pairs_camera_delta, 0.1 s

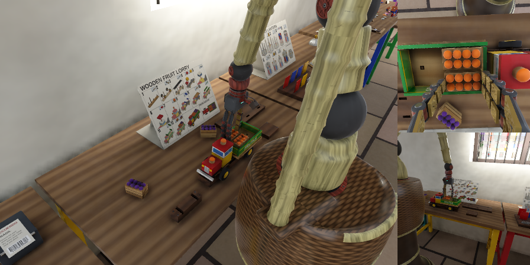R 138 -7 1196, -4 78 62, -64 45 -62, 69. Base. Camera 871, 4 -78 -62

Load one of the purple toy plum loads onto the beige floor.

position x=-4 y=-17 z=-4 rotation rx=-0.1 ry=+0.8 rz=+0.6 grip=+17 | base forward=+0 left=+0 turn_left=+0.0
